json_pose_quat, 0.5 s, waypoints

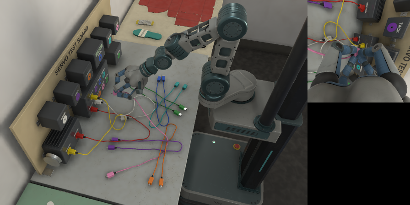R 575 195 1007, 70 20 -68, 65 -56 51, 7, tips 0 -19 154, 10 0 150, 0 7 149, -19 0 155. Base. Camera 223 992 1932, 15 -63 -76, -97 -24 1
{"arm": {"position": [0.575, 0.195, 1.007], "rotation": [0.098, 0.794, 0.459, 0.387], "gripper": 0.007, "thumb": [0.000, -0.019, 0.154], "index": [0.010, 0.000, 0.150], "middle": [0.000, 0.007, 0.149], "ring": [-0.019, 0.000, 0.155]}, "base": [0.000, 0.000, 0.000]}

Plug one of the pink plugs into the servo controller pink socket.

{"arm": {"position": [0.594, 0.088, 0.949], "rotation": [0.171, 0.808, 0.353, 0.439], "gripper": 0.000, "thumb": [0.000, -0.007, 0.149], "index": [0.001, 0.000, 0.145], "middle": [0.000, 0.001, 0.145], "ring": [0.000, 0.000, 0.144]}}
